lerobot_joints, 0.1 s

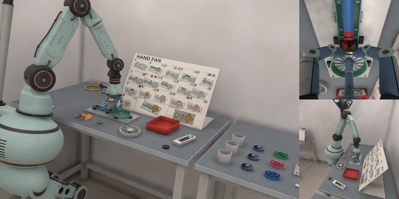R joints 28 14 127 8 29 -3, 314 -182 30, 1 -4 -100, 86 -51 3, 15, tips 0 -16 133, 14 9 133, -11 7 131. Torso joints 168. Base. Camera -1092 -1137 646, 84 44 -30, 49 -87 9
{"j1.pos": 27.5, "j2.pos": 13.7, "j3.pos": 126.5, "j4.pos": 7.5, "j5.pos": 28.7, "j6.pos": -2.9, "grip.pos": 11, "thumb_x.pos": 0.0, "thumb_y.pos": -16.4, "thumb_z.pos": 132.6, "index_x.pos": 14.3, "index_y.pos": 9.0, "index_z.pos": 133.0, "middle_x.pos": -11.3, "middle_y.pos": 6.7, "middle_z.pos": 131.4, "t1.pos": 167.9, "forward.pos": 0.0, "left.pos": 0.0, "turn_left.pos": 0.0}

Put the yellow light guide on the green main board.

{"j1.pos": 27.5, "j2.pos": 13.7, "j3.pos": 126.5, "j4.pos": 7.5, "j5.pos": 28.7, "j6.pos": -3.0, "grip.pos": 10, "thumb_x.pos": 0.0, "thumb_y.pos": -17.0, "thumb_z.pos": 132.7, "index_x.pos": 14.8, "index_y.pos": 9.0, "index_z.pos": 133.0, "middle_x.pos": -11.2, "middle_y.pos": 6.6, "middle_z.pos": 131.5, "t1.pos": 167.9, "forward.pos": 0.1, "left.pos": 0.1, "turn_left.pos": 0.0}
